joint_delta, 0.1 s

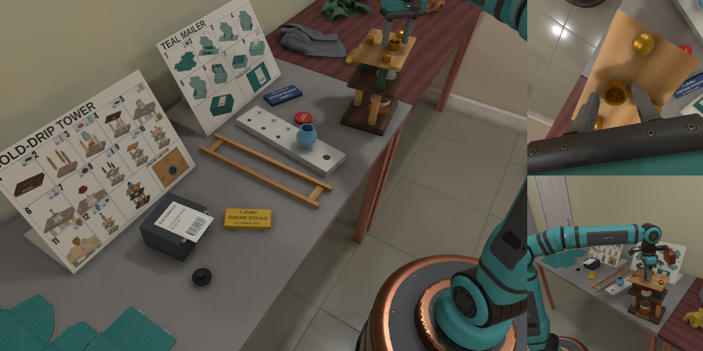R joints 34 0 93 0 87 6, 558 -337 264, 0 0 -100, 64 77 0, 50. Camera 210 736 821, 42 -55 -72, -80 -60 0

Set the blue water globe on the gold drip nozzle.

R479496470497532521528
